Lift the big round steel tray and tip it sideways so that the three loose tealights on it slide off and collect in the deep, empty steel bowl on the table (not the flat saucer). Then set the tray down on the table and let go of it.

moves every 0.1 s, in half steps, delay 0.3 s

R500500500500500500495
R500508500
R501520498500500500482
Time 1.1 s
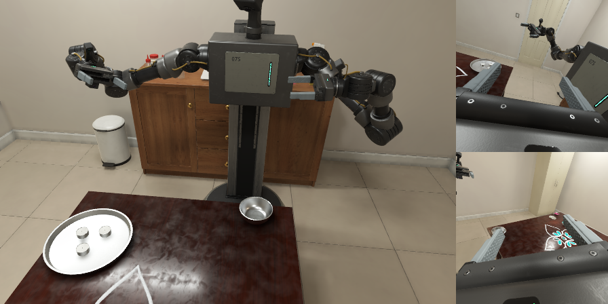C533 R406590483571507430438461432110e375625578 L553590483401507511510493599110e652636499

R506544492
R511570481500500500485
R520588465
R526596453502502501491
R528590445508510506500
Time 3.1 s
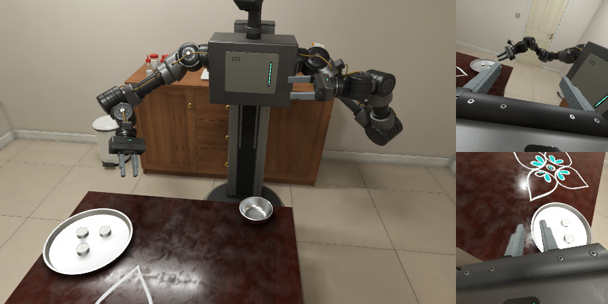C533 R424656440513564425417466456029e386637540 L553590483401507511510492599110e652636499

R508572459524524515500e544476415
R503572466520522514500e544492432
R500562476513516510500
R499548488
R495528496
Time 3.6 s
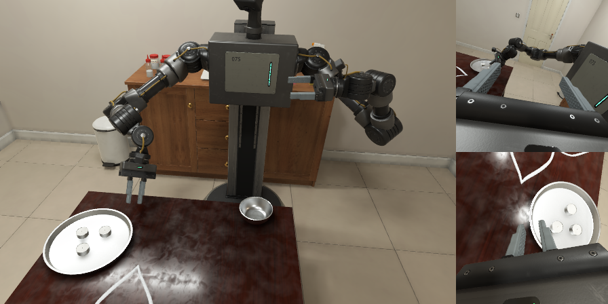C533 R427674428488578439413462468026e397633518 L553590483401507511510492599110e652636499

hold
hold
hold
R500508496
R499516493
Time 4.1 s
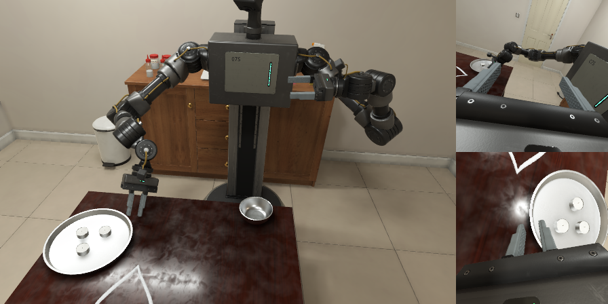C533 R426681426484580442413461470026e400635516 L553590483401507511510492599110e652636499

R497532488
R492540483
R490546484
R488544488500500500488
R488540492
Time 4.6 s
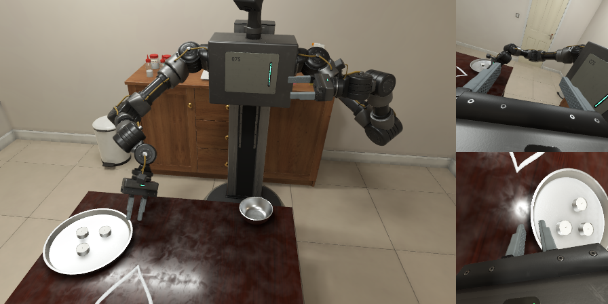C533 R426687424484580442413461470026e401637517 L553590483401507511510492599110e652636499

R488532492
R491524496
R495518497
R492520498500500500500
hold
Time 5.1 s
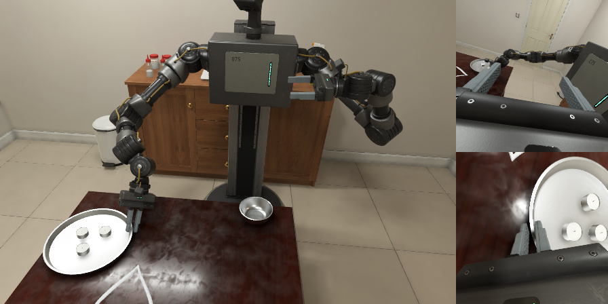C533 R423695422485580442413461470014e401639518 L553589484401507511510493599110e652636499

hold
hold
R493520497502500501487
hold
hold
R495518497
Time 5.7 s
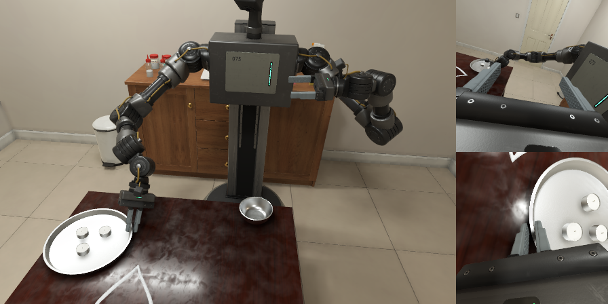C533 R423695422486579441413461470013e401639519 L553589484401507511510493599110e652636499

R496514500
R496504500503500503500
R496490500502500505500
R497474501499502511500
R500460500495502515500
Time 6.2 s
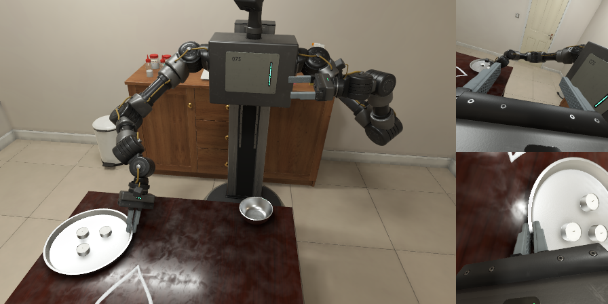C533 R423695421484579441413460470008e401639519 L553590483401507511510493599110e652636499

R502454501492500518500
R502456501494498517500
R498462499496500514500
R500470500497500507500
R500482500
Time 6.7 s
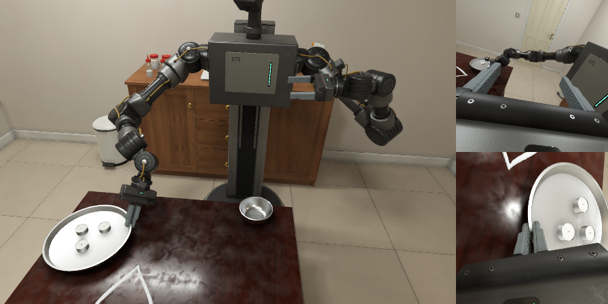C533 R422687422475575438419449471007e400637517 L553590483401507511510492599110e652636499

R500490500498500504500
hold
R500498500498500504500
hold
R499498502498500504500
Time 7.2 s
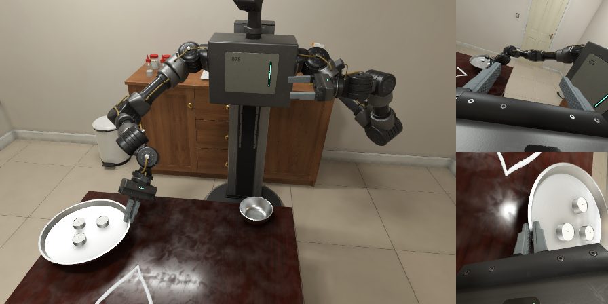C533 R422683421473574438420447472007e401636516 L553590483401507511510492599110e652636499

hold
R504494502
R512490503
R526482505496500498500
R541474508495498496500
R560466514497496492500
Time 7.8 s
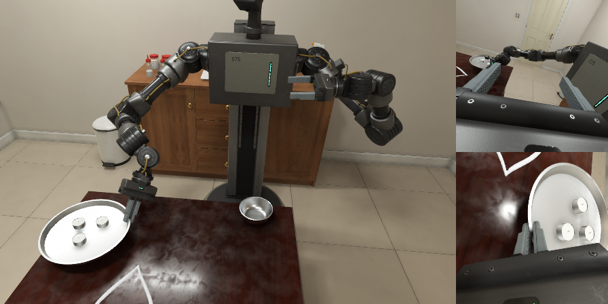C533 R423683421473573438420447472007e401636516 L553590483401507511510492599110e652636499

R578460518498496490500
R594456521496494489500e535492461
R606454523494494489500e526462448
R609454526497492488500e511418437
R607458530497492488500e511394433
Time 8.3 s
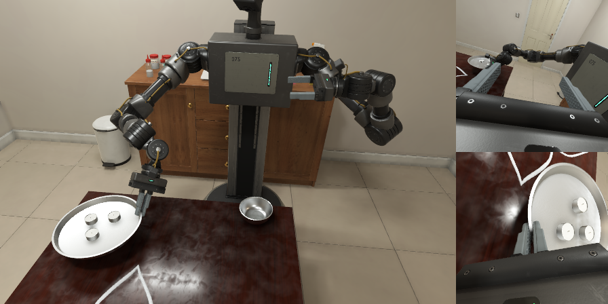C533 R437676425480574436416453472007e407637511 L553590483401507511510492599110e652636499

R607460532497492488500e519392436
R607464532497492488500e532406440
R608464532497492488500e547412442
R608466532498492490500e557416443
R610464533496492489500e568414448
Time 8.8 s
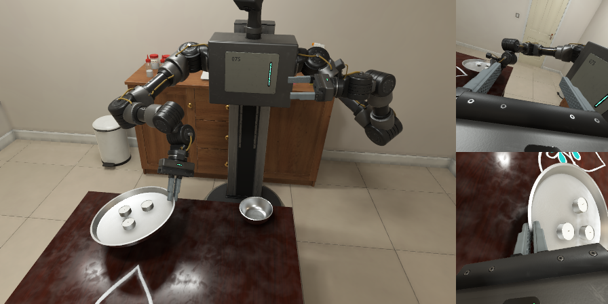C533 R464666432494574433412464468007e412615495 L553590483401507511510492599110e652636499

R610466533497492488500e575410453 Le500504500
R612466534497492488500e581408458
R608468532497492488500e588406466 Le499504493
R609464531495492487500e595402476
R607472536497492488500e600406484
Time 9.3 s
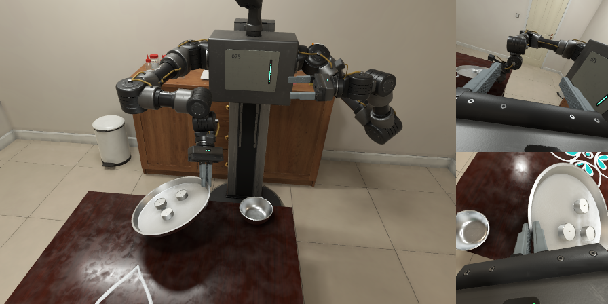C533 R492658440508572431410475463007e429594483 L553590483401507511510492599110e652636500

R608464532497490488500e596418492
R609466535498490486500e588448495
R609470535499492484500e579480495
R610468533497492483500e574490497
R610468533497492483500e569496499
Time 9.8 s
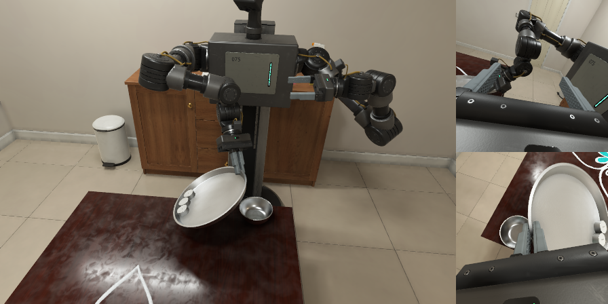C533 R520650448523569432411487457007e452574479 L553590483401507511510492599110e651636499

R612466534496492480500e564498501
R609466535497492477500e561504502
R609468535499492473500e548522500
R602468532498492471500
R587470527499492469500
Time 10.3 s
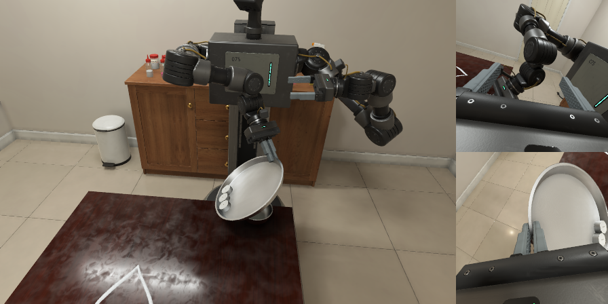C533 R548642456540564434413502450007e470574479 L553590483401507511510492599110e651636499

R561472520501494470500
R534480511501496474500
R513488506499498482500
R501492503499500488500
R497494501499500493500
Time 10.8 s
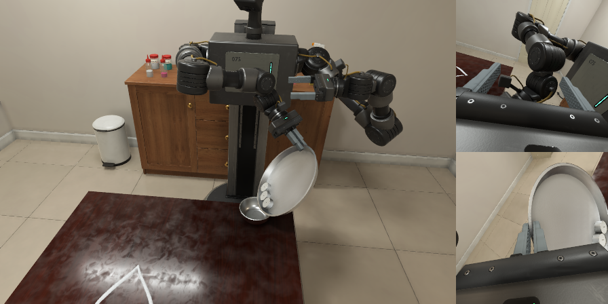C533 R570635463559551438420526445007e473583478 L553590483401507511510492599110e651636499

hold
R500498500498500499500
hold
hold
R491496500497500497500
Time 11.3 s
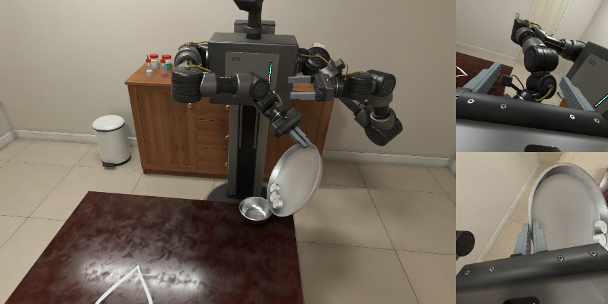C533 R571634464564546438423532445007e470586477 L553590483401507511510492599110e651636499

R482494501495500491500
R468492503494498484500
R458490505491494481500
R451492506490494478500
R451494506490494478500
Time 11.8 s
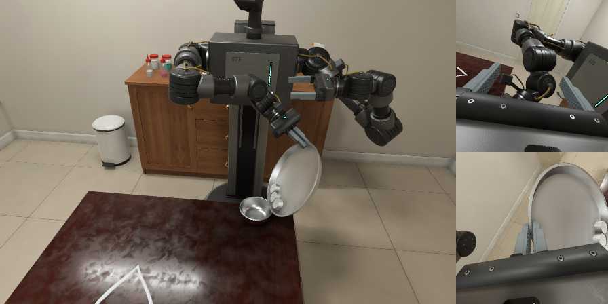C533 R569633464566542438425535444007e463590477 L553590483401507511510492599110e651636499

R449496505490496478500
R448494503491498476500
R448490498497500474500
R449488496499500473500
R451486497499500473500
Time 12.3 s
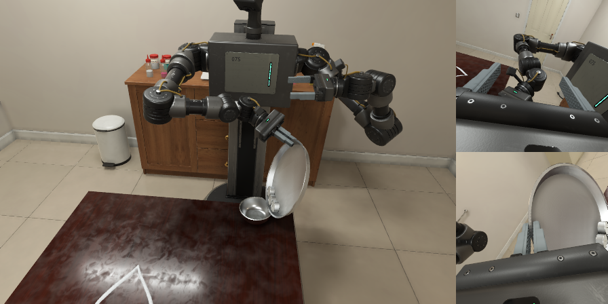C533 R557632465575525439435544438007e438614483 L553590483401507511510492599110e651636499

R453490498498500475500e449550543
R451492497500500476500
R451494497500500476500
R451498497501502474500
R453500496500502476500
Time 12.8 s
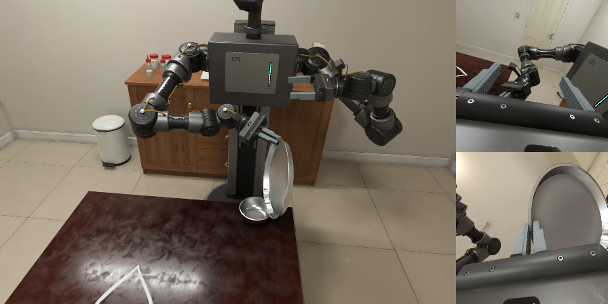C533 R544629464579507439447558438007e423629494 L553590483401507511510492599110e651636499

R462500496500500480500
R475500497500500487500
R487500499499500493500
hold
hold
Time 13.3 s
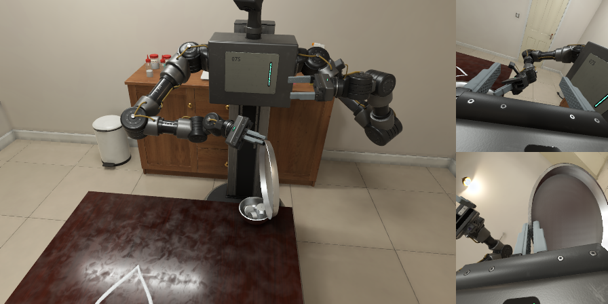C533 R533629463579493439459568439007e414636504 L553590483401507511510492599110e651636499

hold
R505494503497500501500
R512490503497500505500
R519484502498500514500
R522480501496502522500
R511476501496502529500e508422455
